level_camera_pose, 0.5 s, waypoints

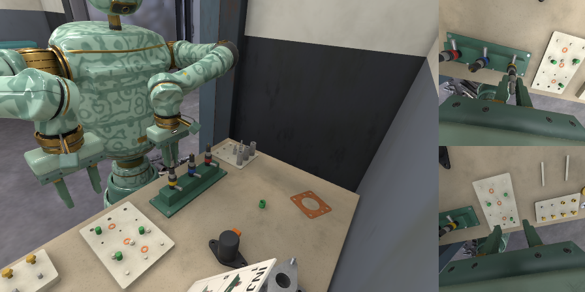R -267 336 329, 0 100 0, -63 0 -78, 45. L -124 379 522, 0 100 0, -63 0 -78, 16. Base. Camera 543, 3 52 85, 100 -6 0
R433584332500600500437500422045 L469595380500600500437500422016 B500500500

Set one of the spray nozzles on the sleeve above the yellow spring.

L469596380500600500437500422031
